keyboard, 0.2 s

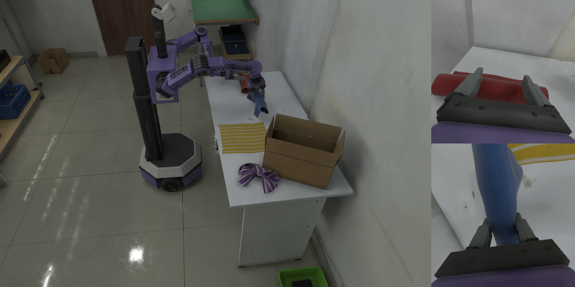R 257 983 1484, 21 98 4, -96 21 -16, 50. L 178 1022 1826, 98 21 5, 5 0 -100, 85. Base. Camera 1102, -1 68 73, 100 1 0

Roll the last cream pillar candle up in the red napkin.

R> x10 L> a5 f8
